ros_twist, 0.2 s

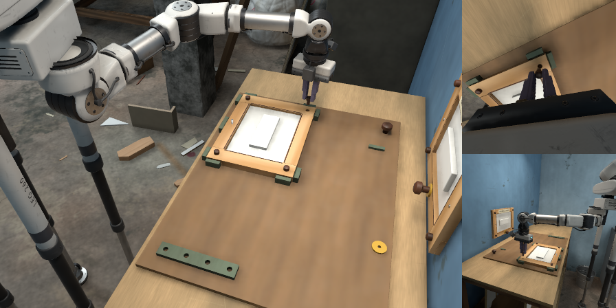R 783 312 924, 0 1 -100, 91 -42 -1, 14. Base. Camera 652 -685 1594, -8 73 -68, 100 9 -2

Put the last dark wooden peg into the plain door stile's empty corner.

twist: {linear: {x: 0.006, y: -0.010, z: -0.046}, angular: {x: -0.04, y: 0.00, z: 0.04}}
gripper: {position: 0.000}
cmd_vel: {linear: {x: 0.000, y: 0.000}, angular: {z: 0.00}}
